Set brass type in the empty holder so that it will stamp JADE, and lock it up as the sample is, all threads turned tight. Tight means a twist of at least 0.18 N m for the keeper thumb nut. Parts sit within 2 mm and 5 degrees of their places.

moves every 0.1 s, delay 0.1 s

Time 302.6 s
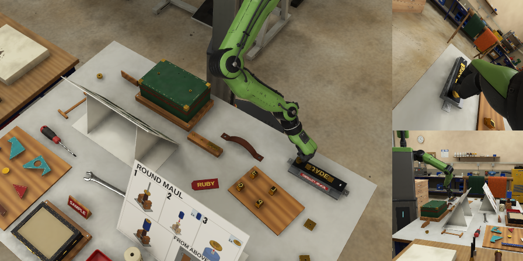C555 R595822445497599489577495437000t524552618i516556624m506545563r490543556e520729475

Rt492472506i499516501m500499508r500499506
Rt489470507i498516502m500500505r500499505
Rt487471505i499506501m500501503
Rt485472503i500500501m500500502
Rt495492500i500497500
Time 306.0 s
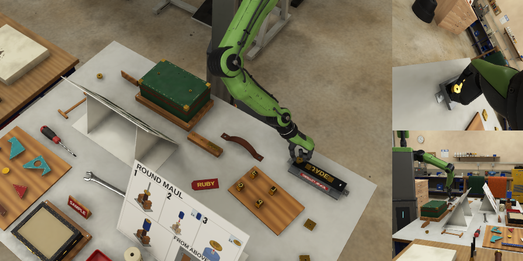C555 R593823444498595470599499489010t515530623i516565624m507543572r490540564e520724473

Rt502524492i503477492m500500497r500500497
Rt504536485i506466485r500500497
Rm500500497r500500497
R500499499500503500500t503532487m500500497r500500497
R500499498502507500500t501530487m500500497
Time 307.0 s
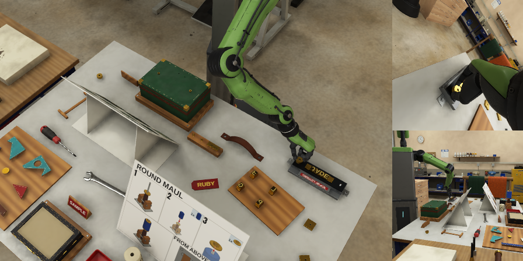C555 R593823445494598479594498465007t515532623i516563624m507543566r490541558e520726474

R499499496504514498500
R499500496502510499500t506530487m500501499r500501499
hold
R498499496
hold
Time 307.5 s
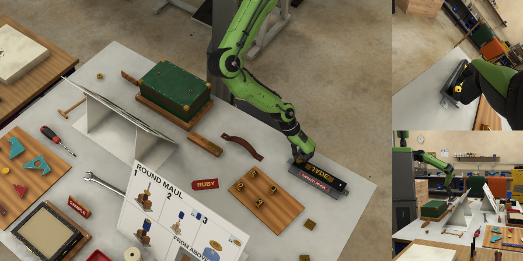C555 R593823445495599485587497450007t512532623i516563624m507544563r490542556e520727474

Rt508531486i504472487m500501499r500501499
hold
hold
hold
Rt508530487
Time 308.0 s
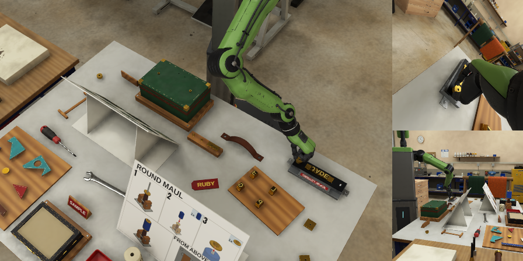C555 R593823445495599485586497450007t513532623i518563624m507545562r490543555e520727474

R498500496500504500500
R498500495502509499500
R497499495503513498500t509531486
R497499495503514498500
R497500495502511498500
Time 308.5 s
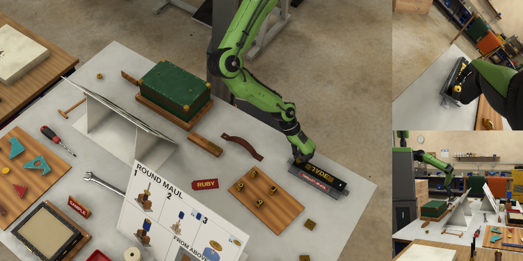C555 R593823445496599488580496440007t513532623i519562624m507545562r490543555e520728475

hold
hold
R497500495499502501500t512531486
hold
hold
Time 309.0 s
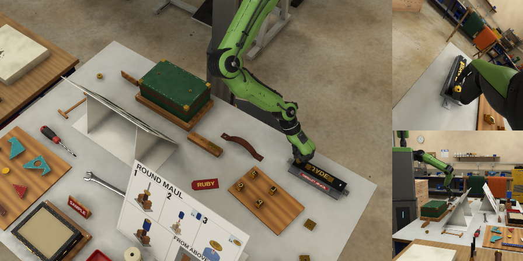C555 R593823445497599490576496435007t513532623i519562624m507545562r490543555e520729475

hold
Rt513532485
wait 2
Rt497510496i500488495
Rt491479508i501505502
Rt490478508i501507502
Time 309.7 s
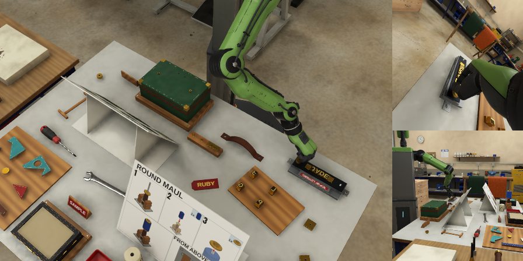C555 R595823445497599490575496434000t526551616i518557623m507545562r490543555e520729475

Rt490478507i501508502
Rt490480505i500506500
Rt490483504i500503500
Rt489481504i500499500
Rt487480504
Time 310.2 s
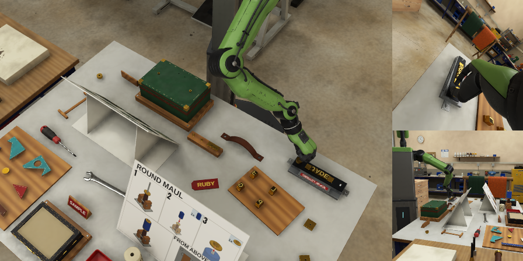C555 R594822445497599490575496434000t525541620i519566625m507545562r490543555e520728474

R493501496t484472504i499502500m500499504r500499503
R494496496500501502500t482472503i497505501m500499506r500499505
R499485499t496491500i496507500r500499505
R501476501501501503500t504504500m499500506r500499505
R508470508499504503500t507508501m499500505r500499505
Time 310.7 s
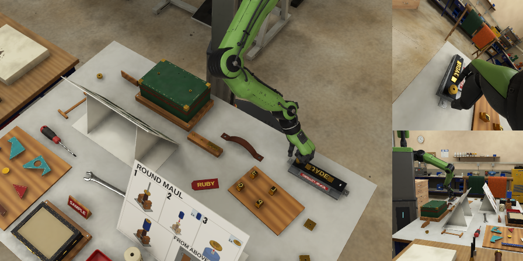C555 R592819443495599490574497433030t508512624i517570625m507544568r490542560e521723471

R516466518497509501500t505506500m500499505r500499504
R516465522495511499500t502503500r500499503
R511470519495510498500m500500502r500499502
R506480512497507498500
R502491505
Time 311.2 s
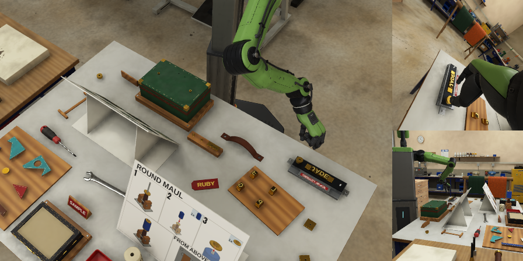C555 R599803451493599486564493424023t515520624i515573625m507543574r490540565e531709461

hold
hold
hold
hold
hold
R500501500
